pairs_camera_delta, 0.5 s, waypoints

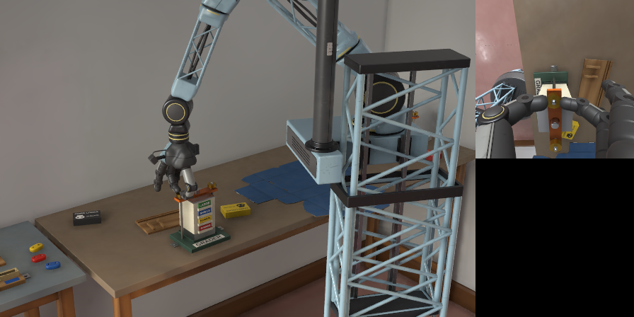R -174 110 2145, 0 93 38, -54 -32 78, 19, tips 0 -23 157, 30 95 176, 0 19 159, -30 95 176. Base. Camera 1078, 0 -93 -38

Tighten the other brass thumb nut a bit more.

position x=+0 y=+0 z=+0 rotation rx=-0.1 ry=+26.6 rz=+10.9 grip=-15 thumb thumb_x=+0 thumb_y=+14 thumb_z=-7 index index_x=+0 index_y=+0 index_z=+0 middle middle_x=+0 middle_y=-22 middle_z=-13 ring ring_x=+0 ring_y=+0 ring_z=+0 | base forward=+0 left=+0 turn_left=+0.0
